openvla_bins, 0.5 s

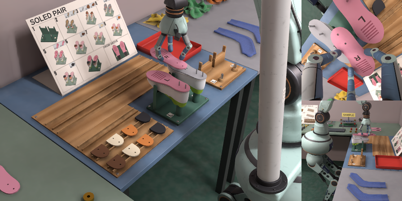R 73 -164 1332, -3 79 61, -91 -27 31, 62, tips 0 -38 146, 37 22 147, -33 16 146. Base. Camera 849, 1 -79 -61

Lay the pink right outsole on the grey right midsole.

158 131 132 128 112 116 84 128 128 128 128 128 128 128 128 128 128 128 128
